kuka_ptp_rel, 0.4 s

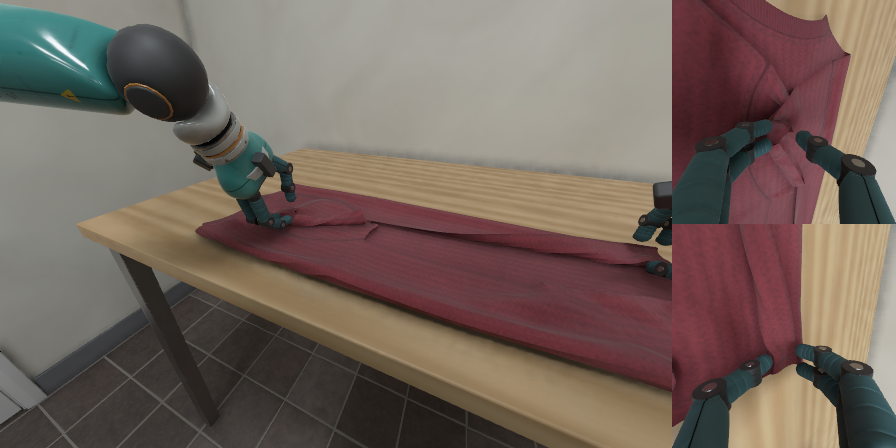R joints 76 65 -74 107 37 -59 76, 601 -227 38, 65 2 -76, 76 1 65, 25, tips 0 -22 146, 12 21 147, -12 21 147. L joints 45 76 -45 129 -146 67 72, 490 284 46, 62 0 -78, 78 2 62, 25, tips 0 22 146, 12 -21 147, -12 -21 147. Torso joints 448. Base. Head 26 29. Camera 187 39 217, 79 38 -48, 43 -90 0

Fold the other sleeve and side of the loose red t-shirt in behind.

R: PTP_REL {A1 3.84, A2 0.85, A3 0.48, A4 -0.99, A5 12.20, A6 -2.98, A7 -6.05}
R: GRIP(25.8)
L: PTP_REL {A1 4.52, A2 1.25, A3 0.77, A4 -0.56, A5 11.58, A6 3.60, A7 -4.28}
L: GRIP(26.6)
L: SET_thumb({thumb_x 0.0, thumb_y 1.1, thumb_z 0.0})
